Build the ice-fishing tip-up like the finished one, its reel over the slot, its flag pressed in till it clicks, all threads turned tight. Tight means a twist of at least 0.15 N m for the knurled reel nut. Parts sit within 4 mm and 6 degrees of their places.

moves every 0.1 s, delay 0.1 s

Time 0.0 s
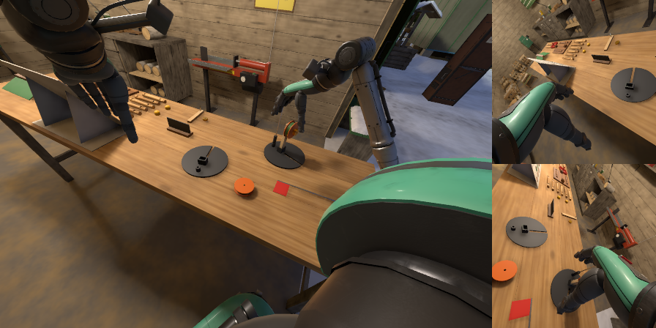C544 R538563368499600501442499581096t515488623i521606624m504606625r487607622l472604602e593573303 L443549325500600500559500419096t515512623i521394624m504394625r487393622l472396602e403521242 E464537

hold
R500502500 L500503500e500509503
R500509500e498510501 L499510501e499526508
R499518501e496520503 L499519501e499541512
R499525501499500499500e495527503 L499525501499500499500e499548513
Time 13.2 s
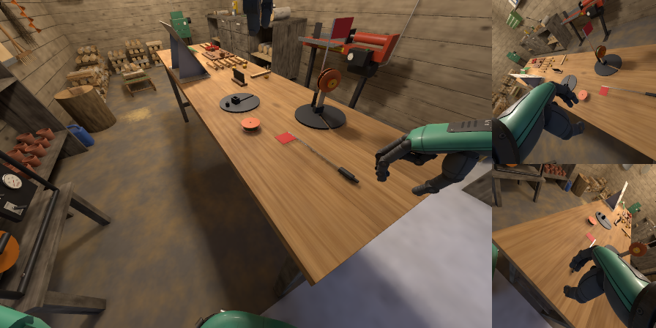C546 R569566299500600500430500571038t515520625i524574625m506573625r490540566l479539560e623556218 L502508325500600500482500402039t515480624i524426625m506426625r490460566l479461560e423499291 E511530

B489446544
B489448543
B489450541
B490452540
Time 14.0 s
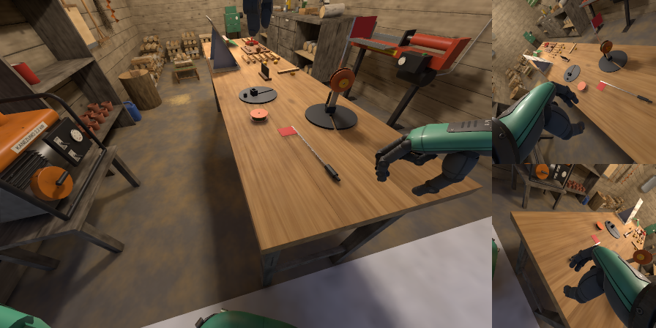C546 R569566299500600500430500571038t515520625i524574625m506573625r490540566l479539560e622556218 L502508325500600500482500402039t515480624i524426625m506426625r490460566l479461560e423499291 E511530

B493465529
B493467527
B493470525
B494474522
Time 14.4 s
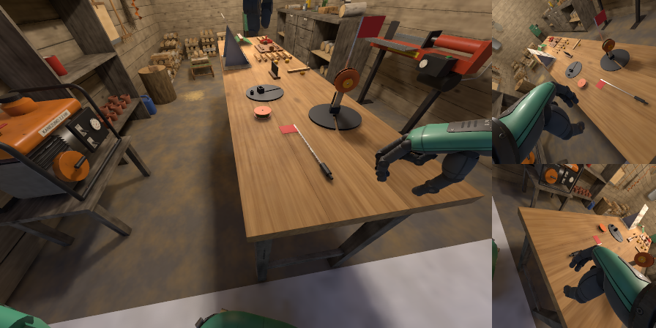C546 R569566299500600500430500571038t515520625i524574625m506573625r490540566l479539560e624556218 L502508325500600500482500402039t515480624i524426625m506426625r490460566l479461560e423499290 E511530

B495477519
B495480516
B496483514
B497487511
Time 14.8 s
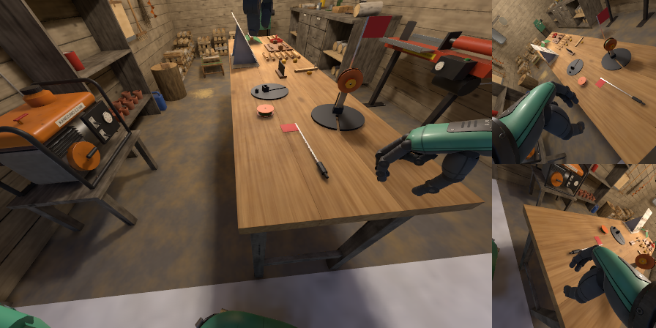C546 R569566299500600500430500571038t515520625i524574625m506573625r490540566l479539560e623556218 L502508325500600500482500402039t515480624i524426625m506426625r490460566l479461560e423499291 E511530

B498490508
B498494505
hold
B500498502
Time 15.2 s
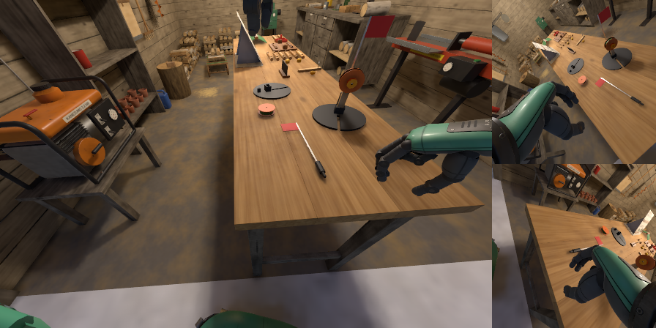C546 R569566299500600500430500571038t515520625i524574625m506573625r490540566l479539560e622556218 L502508325500600500482500402039t515480624i524426625m506426625r490460566l479461560e423499291 E511530

B499496504
B498492507
B497489509
B497485512
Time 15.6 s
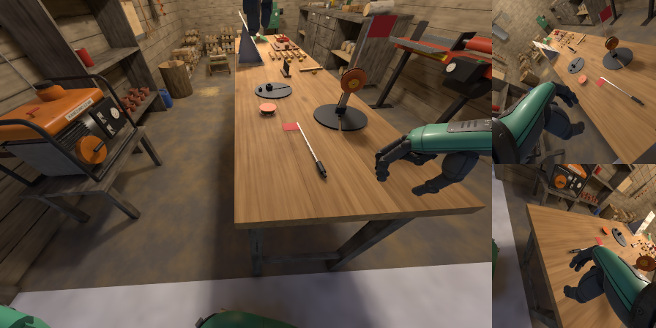C546 R569566299500600500430500571038t515520625i524574625m506573625r490540566l479539560e623556218 L502508325500600500482500402039t515480624i524426625m506426625r490460566l479461560e423499291 E511530

B496482515
B495478519
B494475522
B494472524
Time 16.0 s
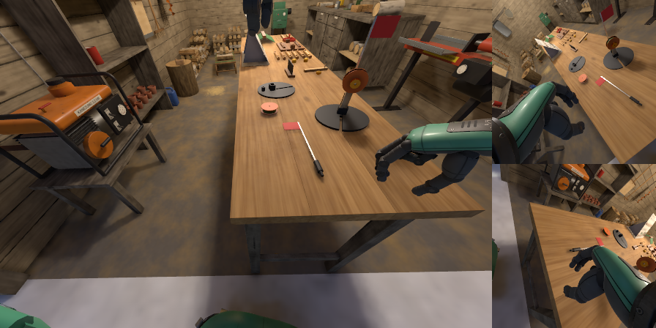C546 R569566299500600500430500571038t515520625i524574625m506573625r490540566l479539560e623556218 L502508325500600500482500402039t515480624i524426625m506426625r490460566l479461560e423499291 E511530

B493469526
B492466529
B492463532
B492460534
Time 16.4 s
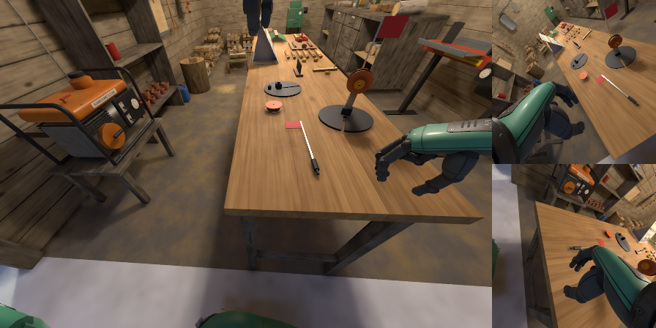C546 R569566299500600500430500571038t515520625i524574625m506573625r490540566l479539560e623556218 L502508325500600500482500402039t515480624i524426625m506426625r490460566l479461560e423499291 E511530

B491457536
B490455538
B490453541
B490451543
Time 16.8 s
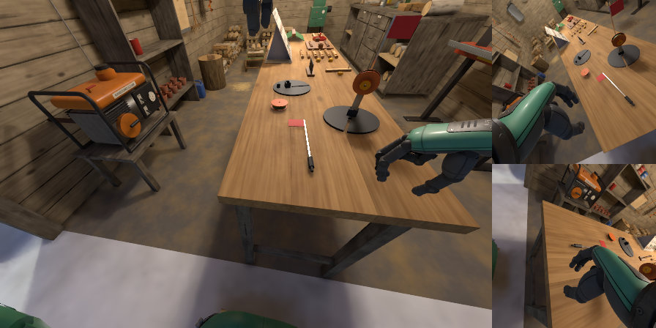C546 R569566299500600500430500571038t515520625i524574625m506573625r490540566l479539560e625556219 L502508325500600500482500402039t515480624i524426625m506426625r490460566l479461560e424499289 E511530

B489448544
B489446545
B489445547
B489444548
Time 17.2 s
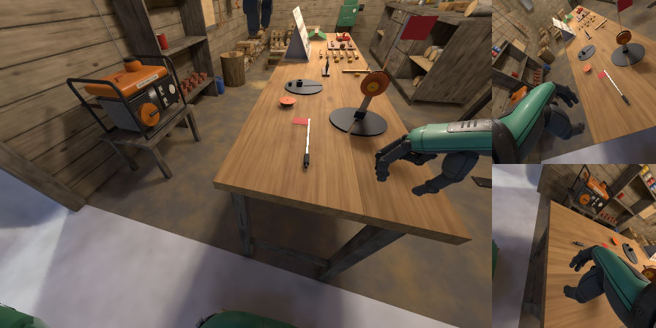C546 R569566299500600500430500571038t515520625i524574625m506573625r490540566l479539560e623556218 L502508325500600500482500402039t515480624i524426625m506426625r490460566l479461560e423499291 E511530

B488442549
B488441550
B488440551
B488440552
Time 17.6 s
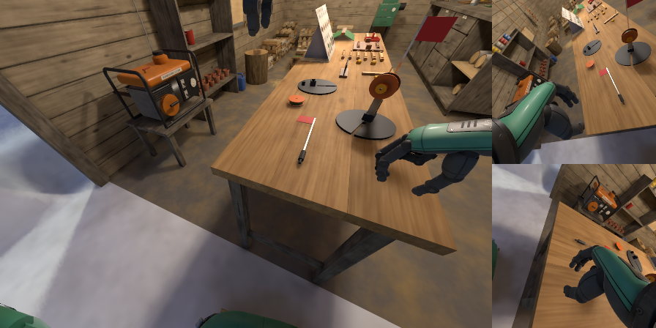C546 R569566299500600500430500571038t515520625i524574625m506573625r490540566l479539560e625556219 L502508325500600500482500402039t515480624i524426625m506426625r490460566l479461560e424499289 E511530

B488439552
B488439552
B488439552
B488439552
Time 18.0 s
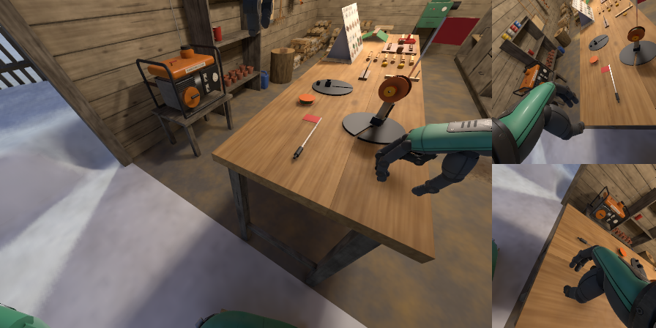C546 R569566299500600500430500571038t515520625i524574625m506573625r490540566l479539560e623556218 L502508325500600500482500402039t515480624i524426625m506426625r490460566l479461560e423499291 E511530

B488439552
B488440551
B488441550
B488442549
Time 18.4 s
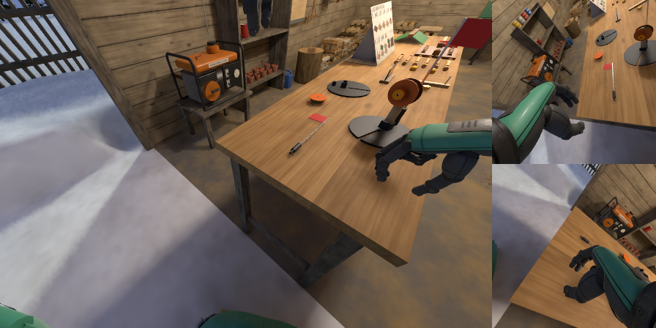C546 R569566299500600500430500571038t515520625i524574625m506573625r490540566l479539560e623556218 L502508325500600500482500402039t515480624i524426625m506426625r490460566l479461560e423499291 E511530

B488443549
B488444548
B489446546
B490448544
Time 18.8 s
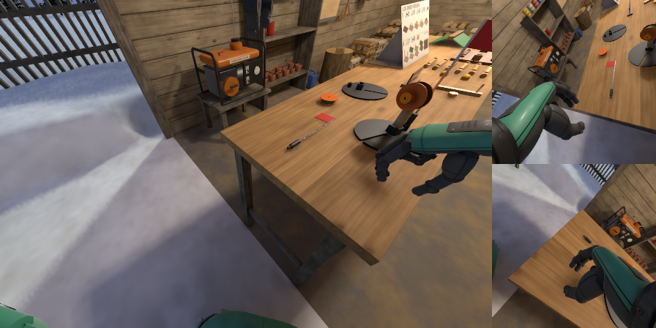C546 R569566299500600500430500571038t515520625i524574625m506573625r490540566l479539560e623556218 L502508325500600500482500402039t515480624i524426625m506426625r490460566l479461560e423499291 E511530

B490450543
B490452541
B490454539
B490457537
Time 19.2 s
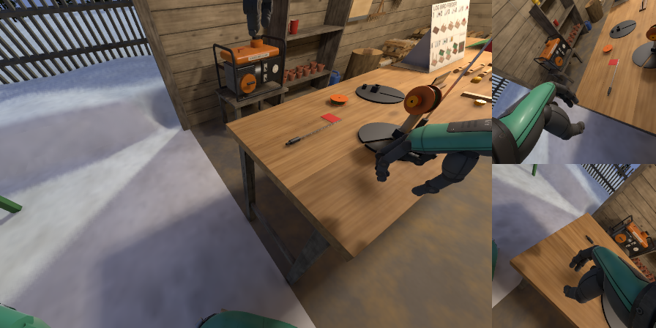C546 R569566299500600500430500571038t515520625i524574625m506573625r490540566l479539560e622556218 L502508325500600500482500402039t515480624i524426625m506426625r490460566l479461560e423499291 E511530

B491459535
B492462532
B492465530
B493468528
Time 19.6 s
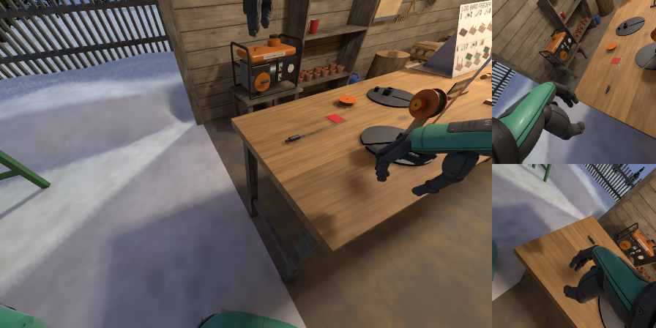C546 R569566299500600500430500571038t515520625i524574625m506573625r490540566l479539560e623556218 L502508325500600500482500402039t515480624i524426625m506426625r490460566l479461560e423499291 E511530

B494471525
B494474522
B494477519
B495480517
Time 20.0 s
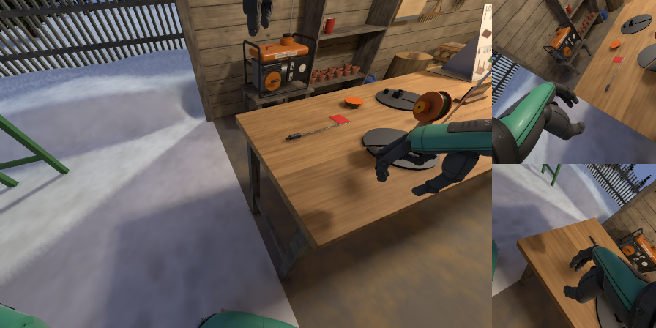C546 R569566299500600500430500571038t515520625i524574625m506573625r490540566l479539560e622556218 L502508325500600500482500402039t515480624i524426625m506426625r490460566l479461560e423499291 E511530

B497484514
B497488511
B498491507
B499495504
